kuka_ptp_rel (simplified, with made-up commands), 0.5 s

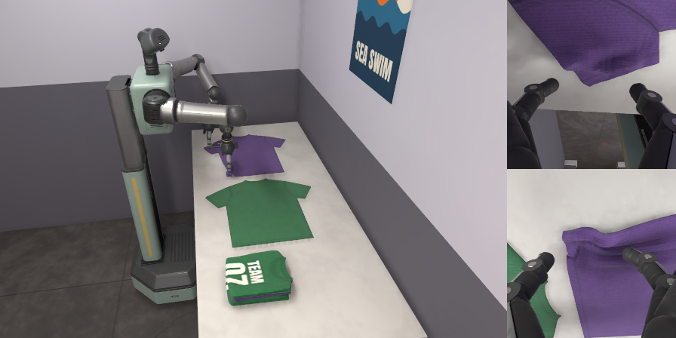R joints 87 14 -112 111 -70 -11 96, 387 -27 860, 0 0 -100, 1 100 0, 77, tips 0 -52 145, 23 102 130, 0 43 147, -23 99 132. L joints 88 61 -121 133 -69 -15 -112, 290 281 854, -14 0 -99, 0 -100 0, 80, tips 0 53 145, 23 -102 129, 0 -45 147, -23 -98 133. Torso joints 785. Base. Camera 278 -1762 1939, 12 83 -54, 99 -15 -1

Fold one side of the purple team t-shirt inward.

R: PTP_REL {A1 -0.87, A2 -0.33, A3 -0.48, A4 -1.04, A5 0.55, A6 -0.66, A7 -0.71}
R: GRIP(53.6)
R: SET_thumb({thumb_x 0.0, thumb_y 11.4, thumb_z 0.2})
R: SET_middle({middle_x 0.0, middle_y -4.9, middle_z 0.1})
L: PTP_REL {A1 -1.13, A2 -0.38, A3 -0.29, A4 -1.03, A5 0.98, A6 -0.83, A7 -0.81}
L: GRIP(55.0)
L: SET_thumb({thumb_x 0.0, thumb_y -10.7, thumb_z -0.1})
L: SET_middle({middle_x 0.0, middle_y 5.8, middle_z -0.2})
